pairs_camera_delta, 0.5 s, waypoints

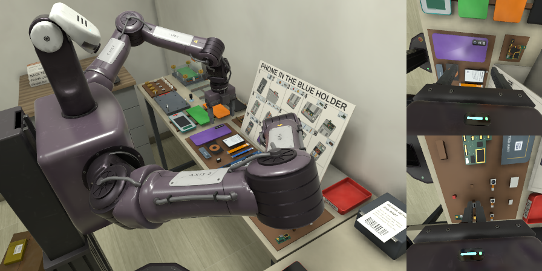R 228 213 835, 12 80 59, 88 -35 31, 7. L 74 -75 1161, 11 81 58, 89 -35 31, 81. Base. Camera 723, -11 -80 -58

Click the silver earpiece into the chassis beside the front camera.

R: position x=-9 y=-112 z=+137 rotation rx=-0.1 ry=-0.1 rz=+0.0 grip=-3 | L: position x=+0 y=+0 z=+1 | base forward=+0 left=+0 turn_left=+0.0
